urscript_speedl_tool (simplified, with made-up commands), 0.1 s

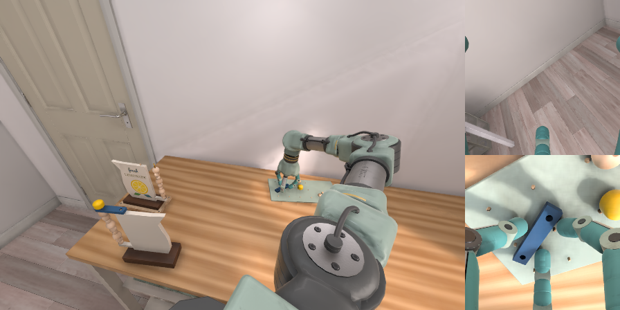R 243 567 608, 0 100 0, 52 0 -86, 34, tips 0 -25 146, 21 13 146, -21 12 146. L -568 138 -294, -83 25 50, 51 -4 86, 142, tips 0 82 147, 71 -41 147, -71 -41 147. Base. Head -56 33. Camera 1372, 0 54 84, 100 0 0

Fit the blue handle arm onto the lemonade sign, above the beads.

right: speedl(in_tool([0.002, 0.002, 0.007, 0.00, 0.00, 0.00]), a=5)
right: rq_move(194)
right: set_thumb([0.000, -0.009, 0.005])
right: set_index([0.015, 0.004, 0.001])
right: set_middle([-0.014, 0.015, 0.001])
left: speedl(in_tool([0.000, 0.000, 0.000, 0.00, 0.00, 0.00]), a=5)
left: rq_move(0)
left: set_thumb([0.000, 0.000, 0.000])
left: set_index([0.000, 0.000, 0.000])
left: set_middle([0.000, 0.000, 0.000])
set_base([0.000, 0.000, 0.00])
set_head([0.00, 0.00])
